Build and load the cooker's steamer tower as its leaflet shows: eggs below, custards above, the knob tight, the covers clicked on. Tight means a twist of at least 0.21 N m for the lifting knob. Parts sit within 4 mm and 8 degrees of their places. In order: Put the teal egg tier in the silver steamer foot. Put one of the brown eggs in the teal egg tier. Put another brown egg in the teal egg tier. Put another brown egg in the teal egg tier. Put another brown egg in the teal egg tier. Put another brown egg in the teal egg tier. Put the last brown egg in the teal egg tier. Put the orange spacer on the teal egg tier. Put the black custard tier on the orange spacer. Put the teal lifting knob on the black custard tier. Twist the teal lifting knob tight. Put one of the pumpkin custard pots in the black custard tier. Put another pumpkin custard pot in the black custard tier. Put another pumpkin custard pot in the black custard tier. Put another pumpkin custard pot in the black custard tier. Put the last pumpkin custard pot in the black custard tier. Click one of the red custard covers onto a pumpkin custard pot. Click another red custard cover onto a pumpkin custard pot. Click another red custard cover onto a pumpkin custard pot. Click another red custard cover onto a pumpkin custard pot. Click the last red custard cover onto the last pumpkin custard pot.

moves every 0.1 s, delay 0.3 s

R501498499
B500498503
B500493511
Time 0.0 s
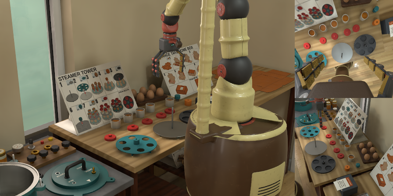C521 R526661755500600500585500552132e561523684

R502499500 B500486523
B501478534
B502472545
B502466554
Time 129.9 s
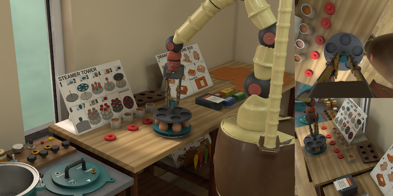C521 R531689739500600500593500463030e599550702

R501499500500553500500
R501499500500553500500
R501499500500549500500
R501499500500530500500
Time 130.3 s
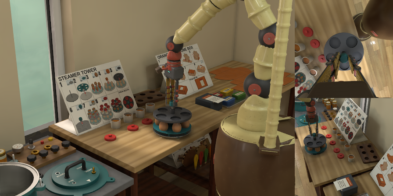C521 R531689739500600500530499405030e599550702

R501499500500511500500
hold
hold
R501499500500500500510
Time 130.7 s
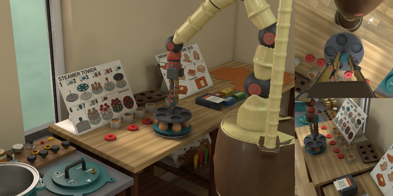C521 R531689739500600500474500403030e599550702

hold
hold
hold
hold
hold
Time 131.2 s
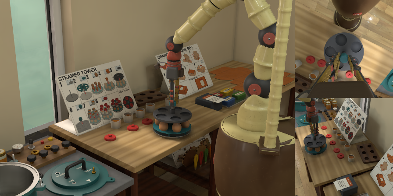C521 R531689739500600500474500404031e599550702

R501498500500496500500
R501499500500477500500
R501499500500456501500
R501499500500447501500
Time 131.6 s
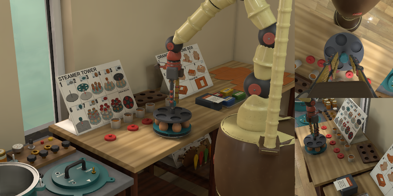C521 R531690739500600500474500403040e599550702

R501498500500445500500
R502498500500445500500
R501499500500445500500
R501499500500445500500
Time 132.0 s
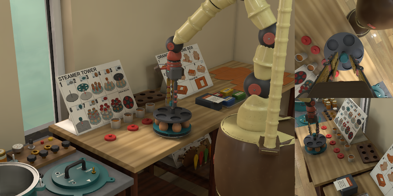C521 R531690739500600500537500407040e599550702

R501499500500445500500
R501498500500445500500
R501498500500445500500
R501498500500445500500
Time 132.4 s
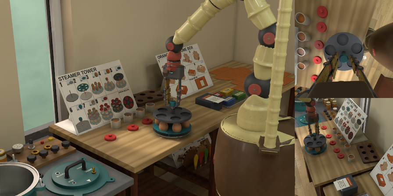C521 R531690739500600499597500475040e599550702

R501499500500445500500
R501499500500445500500
R501499500500445500500
R501499500500445500500
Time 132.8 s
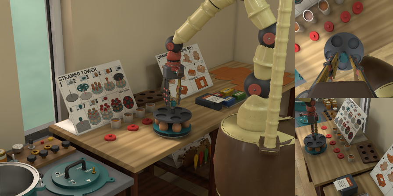C521 R531690739501600500584500554040e599550702

R502498500500445500500
R502498500500445500500
R501499500500445500500
R501499500500445500500
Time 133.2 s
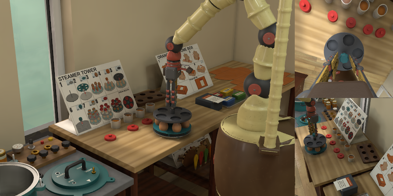C521 R531690739501600500527500596040e599550702

R501499500500445500500
R501498500500445500500
R501498500500445500500
R501499500500445500500
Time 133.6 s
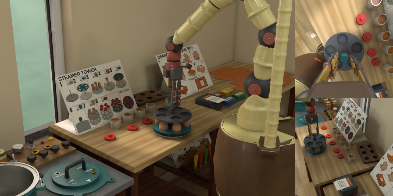C521 R531690739501600500447501585040e599550702

R501499500500446500500
R501499500500446500500
R501498500500445500500
R501498500500445500500
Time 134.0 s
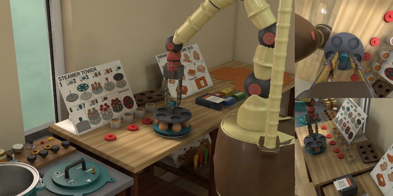C521 R531690739501600500402501519040e599550702

R501499500500449500500
R501499500500468500500
R501499500500488500500
hold
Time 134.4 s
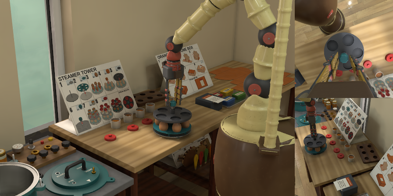C521 R531690739501600500425501434040e599550702

R501498500499500501485
hold
R502499500500501500500
hold
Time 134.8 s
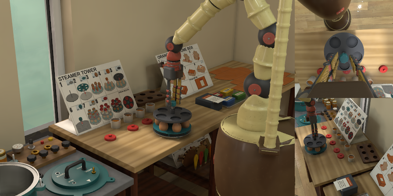C521 R530690739500600500432500426040e599550702

R501499500
hold
hold
hold
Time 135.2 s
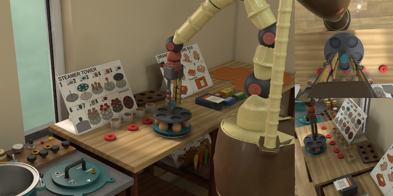C521 R531690739500600500432500427040e599550702

hold
hold
R501498500500504500500
R501498500500523500494
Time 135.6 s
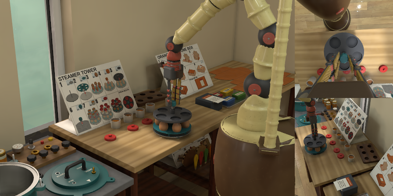C521 R531690739501600500432500427030e599550702

R501498500500543500500
R501498500500553500500
R501498500500555500500
R501498500500555500500
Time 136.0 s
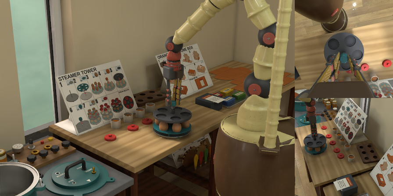C521 R531690739501600500411500454030e599550702

R501498500500555500500
R501498500500555500500
R501498500500555500500
R501498500500555500500
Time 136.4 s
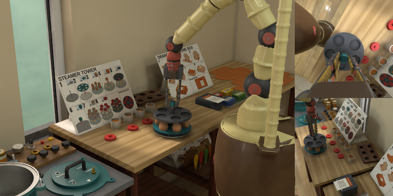C521 R531690739501600500403501524030e599550702

R501499500500555500500
R501499500500555500500
R501499500500555500500
R501498499500555500500
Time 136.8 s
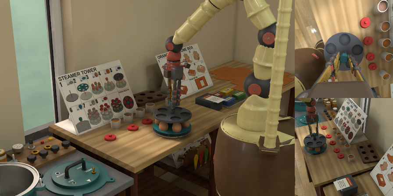C521 R531690739501600500452501588030e599550702

R501498499500555500500
R501498499500555500500
R501498499500555500500
R501498499500555500500
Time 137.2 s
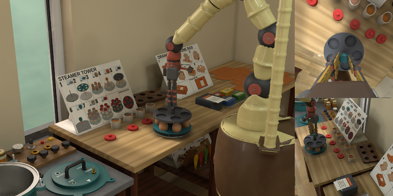C521 R531690739501600499541500591030e599550702

R501498499500555500500
R501498499500555500500
R501498499500555500500
R501498499500555500500
